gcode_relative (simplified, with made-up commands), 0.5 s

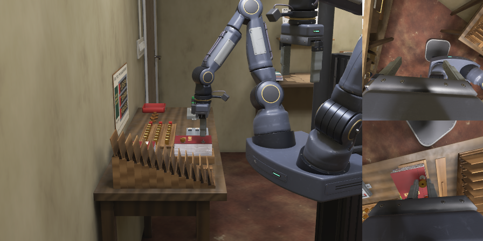R 279 -303 123, 0 0 -100, 51 86 0, 20. L 302 327 444, 0 0 -100, 0 -100 0, 110. Base. Camera 981 1258 619, -35 -90 -25, -93 37 -1

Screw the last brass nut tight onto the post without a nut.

T1 G91 G1 X-0.3 Y0.1 Z-15.3 A0.0 B0.0 C0.0 S0.4
